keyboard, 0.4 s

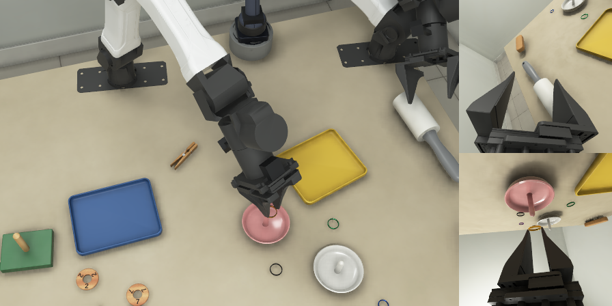R 87 879 436, 45 72 -52, 76 -1 65, 22. L 405 847 666, 6 48 -88, -75 60 28, 75. Camera 961, 2 85 53, 100 -2 0

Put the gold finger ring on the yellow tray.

R> d11 r2 w10 q2 x10
